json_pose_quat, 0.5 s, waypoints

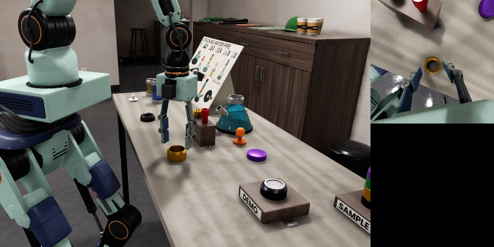R 372 76 840, 0 0 -100, 99 -14 0, 67. Base. Camera 702 -670 1192, -35 87 -35, 92 38 1
{"arm": {"position": [0.372, 0.076, 0.840], "rotation": [0.002, -0.755, -0.656, 0.001], "gripper": 0.067}, "base": [0.000, 0.000, 0.000]}

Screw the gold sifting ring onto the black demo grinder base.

{"arm": {"position": [0.373, 0.073, 0.810], "rotation": [0.002, -0.755, -0.656, 0.002], "gripper": 0.066}}
